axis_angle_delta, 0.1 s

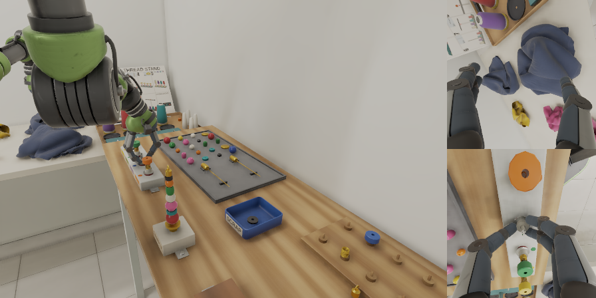R 441 -5 52, -7 5 -100, -84 54 9, 13, tips 0 -16 145, 12 15 146, -12 14 146. L 520 467 148, 49 27 -83, -80 -25 -55, 126, tips 0 75 145, 12 -74 147, -12 -74 147. Base. Camera -157 -542 419, 84 37 -40, 41 -91 1

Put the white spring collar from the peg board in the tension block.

right position: 0.0 -0.1 0.7; gripper: 1.8; thumb: 0.0 -0.3 0.0; index: 0.0 0.3 0.0; middle: 0.0 0.3 0.0
left position: 0.0 0.0 0.0
base: 0.0 0.0 0.0
